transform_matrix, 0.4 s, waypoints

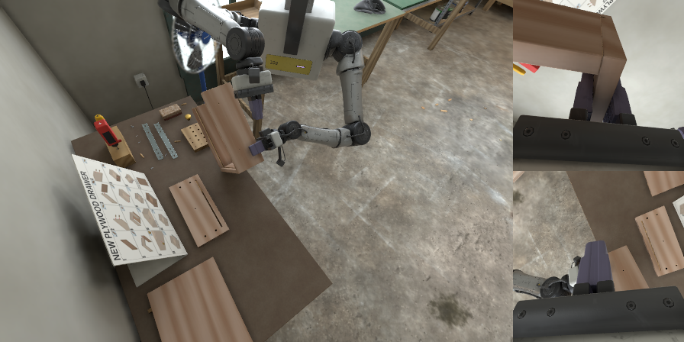R 621 -58 1239, 56 31 -77, 48 -87 0, 0. L 574 -73 1012, 70 -71 -1, 45 43 78, 15. Base. Camera 1089 2 1700, -53 -5 -85, -18 98 5
right matrix: 0.672 0.484 0.561 0.621 0.369 -0.875 0.314 -0.058 0.642 -0.004 -0.766 1.239; gripper: 0.000
left matrix: 0.553 0.452 0.700 0.574 0.548 0.435 -0.714 -0.073 -0.627 0.779 -0.008 1.012; gripper: 0.015
base: 0.000 0.000 0.000

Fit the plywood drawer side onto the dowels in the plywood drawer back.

right matrix: 0.671 0.484 0.561 0.622 0.369 -0.875 0.314 -0.058 0.643 -0.003 -0.766 1.239
left matrix: 0.279 0.656 0.701 0.581 0.275 0.645 -0.713 -0.072 -0.920 0.391 0.000 0.938; gripper: 0.000
